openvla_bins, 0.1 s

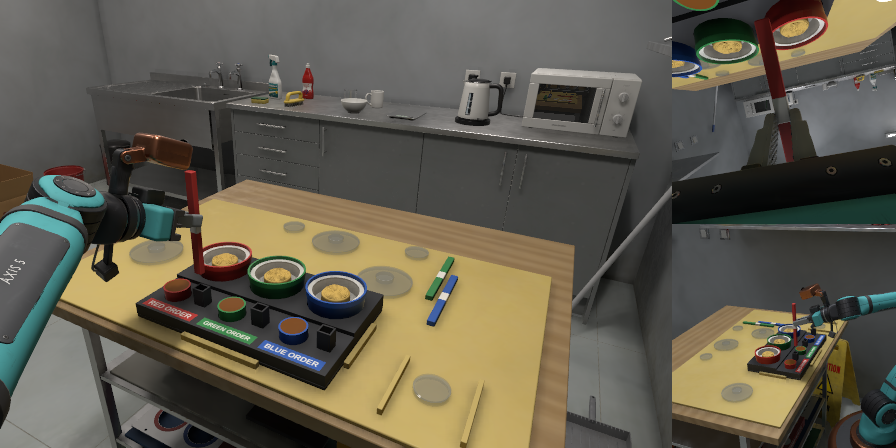R -247 -8 763, 41 1 91, -89 -20 41, 15. Camera 527, 2 -91 -41

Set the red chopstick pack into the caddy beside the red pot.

127 128 128 129 128 127 32
